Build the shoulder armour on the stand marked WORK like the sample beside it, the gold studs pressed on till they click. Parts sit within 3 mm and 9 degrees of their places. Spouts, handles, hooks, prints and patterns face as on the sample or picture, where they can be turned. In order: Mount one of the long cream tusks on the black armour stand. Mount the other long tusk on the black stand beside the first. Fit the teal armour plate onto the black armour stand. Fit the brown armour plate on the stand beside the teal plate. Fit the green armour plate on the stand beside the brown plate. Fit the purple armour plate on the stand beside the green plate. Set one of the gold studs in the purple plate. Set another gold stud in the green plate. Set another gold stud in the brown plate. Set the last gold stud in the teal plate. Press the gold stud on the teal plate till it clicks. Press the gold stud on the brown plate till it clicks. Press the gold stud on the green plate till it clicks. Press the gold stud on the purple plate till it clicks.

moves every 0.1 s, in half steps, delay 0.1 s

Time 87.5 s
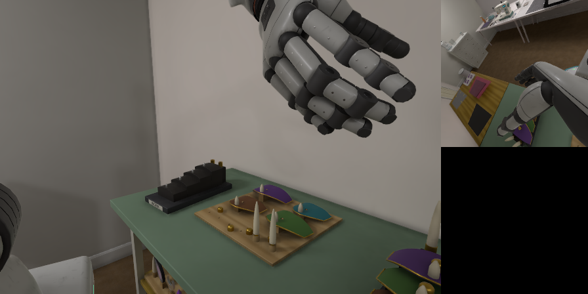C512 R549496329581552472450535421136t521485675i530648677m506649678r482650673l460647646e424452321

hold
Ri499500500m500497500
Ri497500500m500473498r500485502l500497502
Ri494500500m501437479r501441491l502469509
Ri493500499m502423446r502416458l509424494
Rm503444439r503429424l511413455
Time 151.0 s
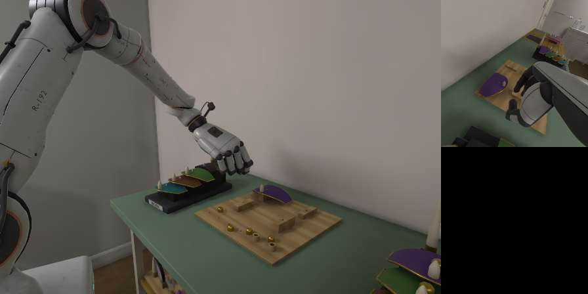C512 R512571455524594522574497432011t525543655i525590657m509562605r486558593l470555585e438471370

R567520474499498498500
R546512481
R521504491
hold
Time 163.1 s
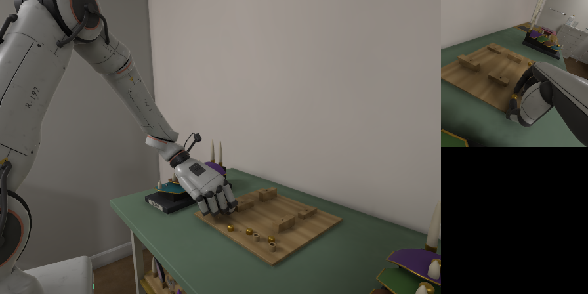C512 R497594435526595519570495429008t524546655i525588656m509561605r486557593l470555585e434468367

Rt500502500i501495500
Rt500498500i500499500
Rt500501498i500497498m500500499r500500499l500500499
Rt501506496i501494496m500500496r500500496l501501496
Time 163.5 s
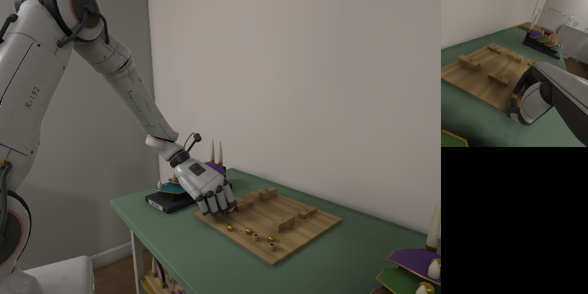C512 R497594435526595519570495429003t524548655i525584657m509561605r486557593l470555585e434468367

Rt501510495i501491495m500500495
Rt501509497i501492497m500500495r500500496l501501496
Rt501509497i501492497m500500495r500500496l501501496
Rm500500496r500500496
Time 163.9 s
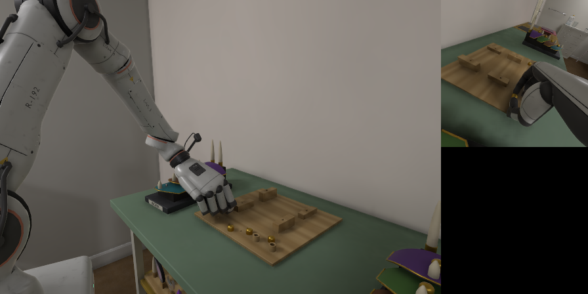C512 R497594435526595519570495429002t525549653i526583655m509562600r486557589l470556581e434468367

Rt501510496i502491496m500500496r499501496l500501497
R501494498m500500496r499501496l500501497
R501480498
R498464501m500500496r500501496l500501497
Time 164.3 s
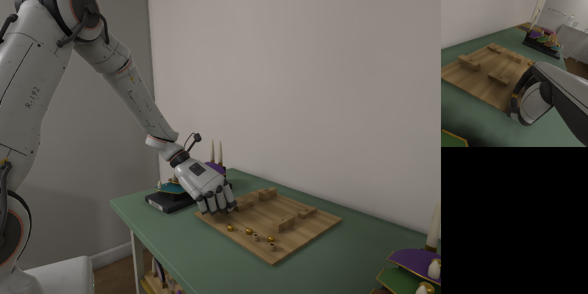C512 R497594435526595519570495429001t525550654i526583656m509562595r486558584l470558576e434468367

R492452514500496500500
R487446534500490500500m500501497r500502498l500501497
R479444555500482500500
R473442571500478500500m500502498r499502499
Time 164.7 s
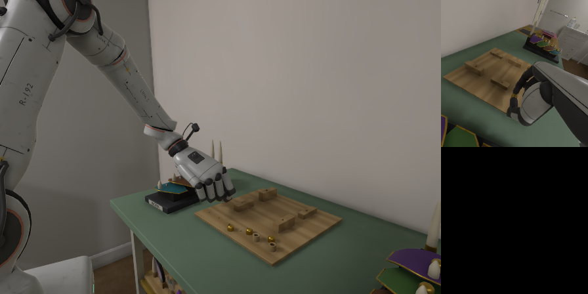C512 R495584439525595520573495432001t525550654i526583656m509562591r486559580l469559573e432465364

R471436579500474500500
R471434579500472500500
R471436577502472501500
R471442579502470501500
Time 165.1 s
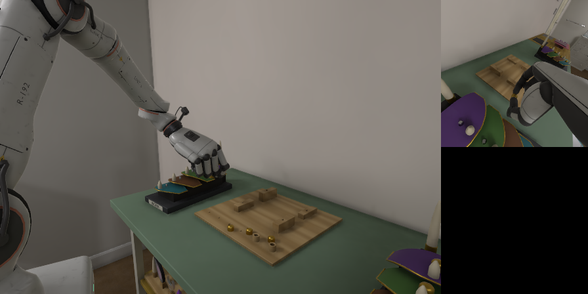C512 R489571456521595523584495447002t525550654i526583656m509564589r485561580l469559572e429465364

R470456581502472501500
R470470581502474501500
R477488564502480501500
R484496545504484501500
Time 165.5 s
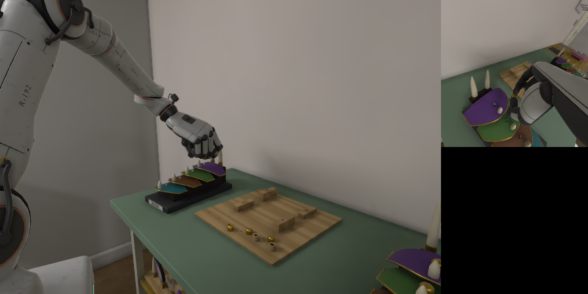C512 R482562474515595527594495465002t525550654i526583656m509564589r485561580l469559572e427467367

R490500522
hold
hold
hold
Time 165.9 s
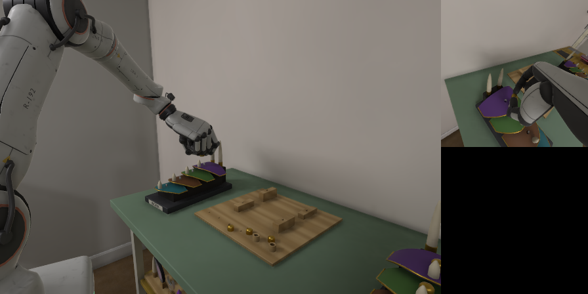C512 R479562481513595528596496472002t525550654i526583656m509564589r485561580l469559572e427469370

hold
hold
R501498496
hold
hold
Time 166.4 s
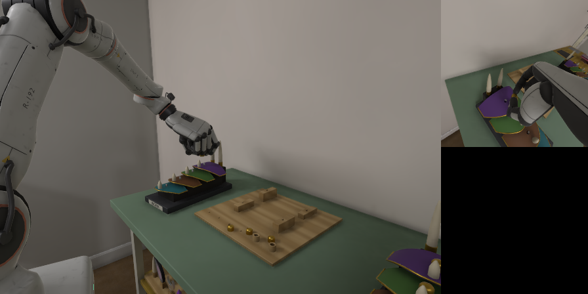C512 R480562480512595529596496472002t525550654i526583656m509564589r485561580l469559572e427468369

R501498498
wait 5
R502508509
R504518518
R505522520
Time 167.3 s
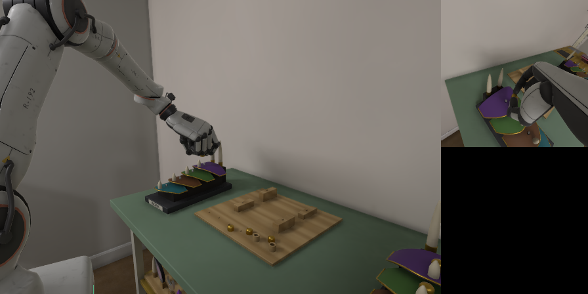C512 R480562481512595529596496472002t525550654i526583656m509564589r485561580l469559572e427469370

R504522516
R502520509
R500518500t502510496r500501499
R501516498
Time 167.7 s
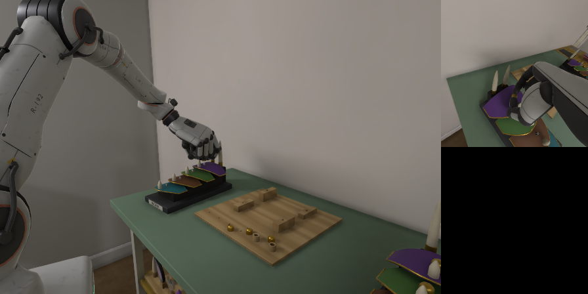C512 R481568485512595529596496471002t525550654i526583656m509564589r485561580l469559572e428473375

R501516498
R499510498
hold
R501498498
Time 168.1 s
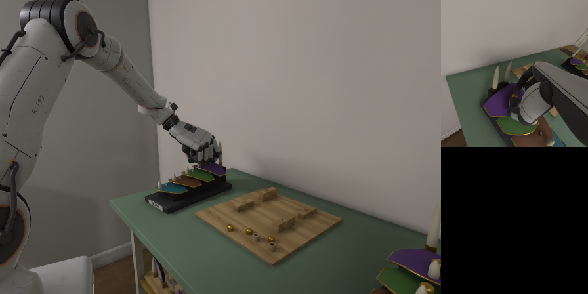C512 R481571485512595529596496471002t525550654i526583656m509564589r486561579l469559572e428474376

hold
Rt502507497i501493497
Rt500503499i500498499
Rt500499500i500501500
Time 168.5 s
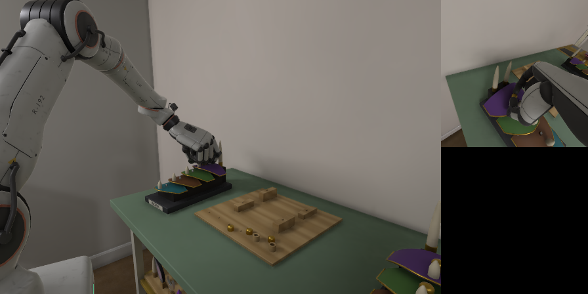C512 R481571485512595529596496472002t525550654i526583656m509564589r486561579l469559572e428474376

hold
Rt500498500i500502500
Rt500498500i500502500
Rt500495500i499505500
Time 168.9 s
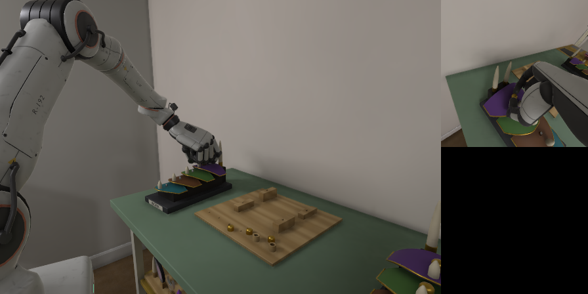C512 R481571485513595529596496472005t525548654i526584656m509564589r486561579l469559572e428473376

hold
Rt500497500m500499505r500498503l501498503
Rm500499508r500499505l500498504
R499494498m500499508r501497510l500497508
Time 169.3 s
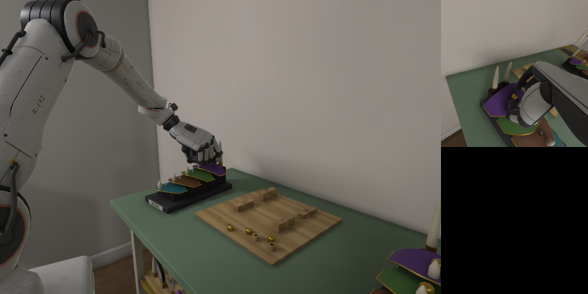C512 R481571485512595529596496472011t525544654i525589656m509564590r486561580l469559572e428474376

R499478498m500500509l500499506
R499462496m500500508r500500505l501499503
R502448484500502500500m500499507r499500503l501500502
R507442467500506500500m499500503r499500503l501500502
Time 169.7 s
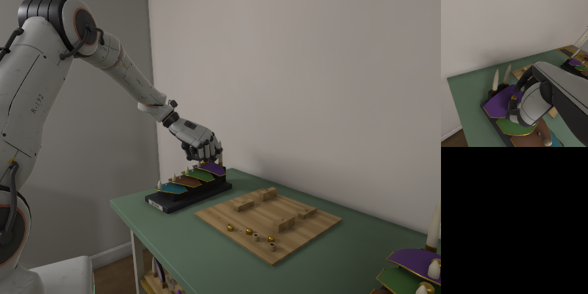C512 R481567485513595529596496472011t525543654i525589656m509562601r486558589l469556580e428472375

R513440441500512500500m499500502l501500502
R517450420498516499500m500500501r500499502l500500502
R521478406498520499500r500499502l500500502
R523510398498522499500l500500502
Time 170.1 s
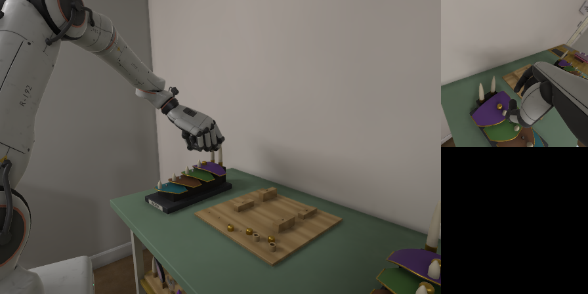C512 R484555474515595528593496464011t525543654i525590656m509562605r486558592l470556582e427466365

R522536402498522501500
R522548402498522501500
R522554402498522499500l501500501
R521552404498522499500
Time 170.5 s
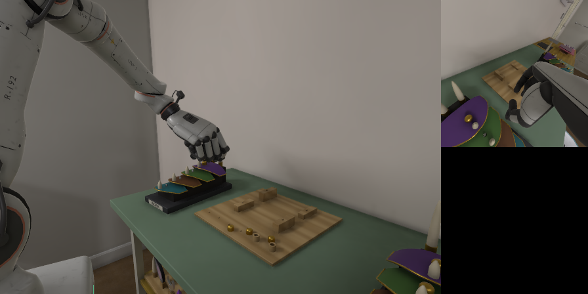C512 R489561453519595525586496450011t525543654i525590656m509562605r486557594l469556584e428461355

R521552404498522501500
R522552402498524501500
R521548404498524499500
R522548402496524499500
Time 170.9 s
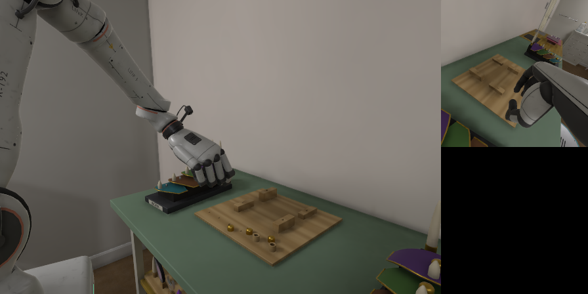C512 R494573432522595522577497436011t525543654i525590656m509562605r486557594l470556585e429459350

R521544406496522501500
R519536412498518501500
R514526429498512499500
R510518447498510499500
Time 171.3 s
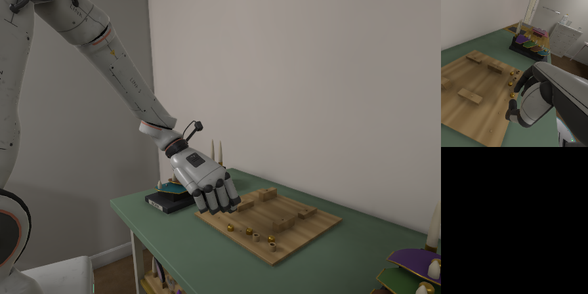C512 R499582412525595517566496425011t525543654i525590656m509562605r486557594l470556585e430458347

R504508476
hold
hold
hold
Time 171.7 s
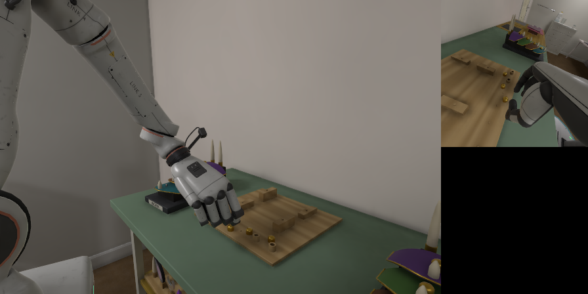C512 R500585405526595516563496423011t525543654i525590656m509562605r486557594l470556585e431457346

R501498498
hold
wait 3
R509508504500502500500
R517518513
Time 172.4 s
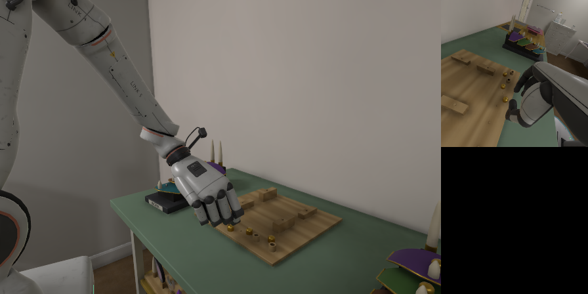C512 R500585405526595515563495423011t525543654i525590656m509562605r486557594l470556585e431457346

R519526513
R516526510
R509528504
R504524501
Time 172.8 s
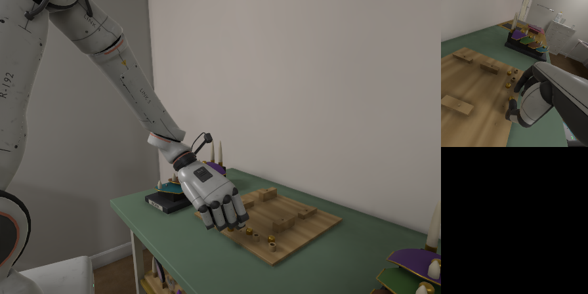C512 R504590407526595515562495422011t525543654i525590656m509562605r486557594l470556585e434460352

R501512498
hold
hold
hold
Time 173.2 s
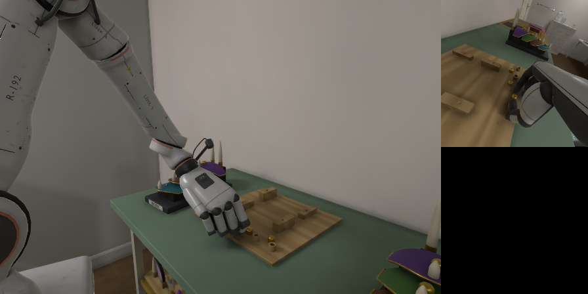C512 R504594408526595515562495422011t525543654i525590656m509562605r486557594l470556585e435461354

Rt500503500i500498500
Rt499505500i500495500
hold
Rt500503500i501495500
Rt500502500i500495500
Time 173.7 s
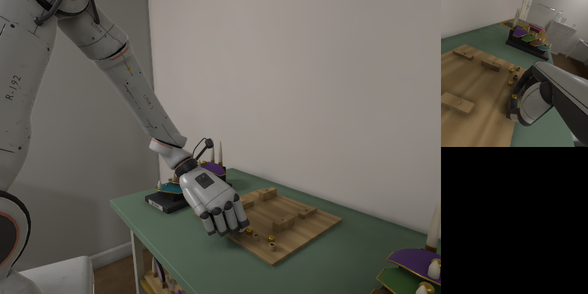C512 R504594408526595515562495422005t524547654i525586656m509562605r486557594l470556585e435461354

Rt500502500i500495500
Rt500500499i500499499
Rt501504498i501496497m500500497r500501497l500500497
Rt501508496i501492495m500499495r500500496l501500496
